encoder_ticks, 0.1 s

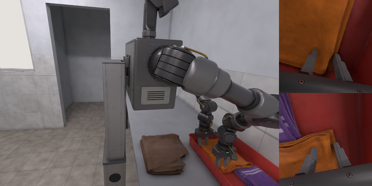R joints 71 13 -121 81 -50 -19 70, 493 -142 29, 11 0 -99, -99 4 -11, 38. L joints 70 -1 -120 68 -54 -15 70, 498 39 29, 11 0 -99, -99 4 -11, 38. Torso joints 909. Base. Camera -117 -645 638, 19 93 -30, 98 -19 4
2852,2201,676,2965,1477,1831,2839,38,2839,2032,681,2823,1439,1882,2842,38,909,0,0,2048

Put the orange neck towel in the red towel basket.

2848,2199,675,2958,1481,1832,2835,38,2835,2030,679,2815,1443,1883,2837,38,909,0,0,2048
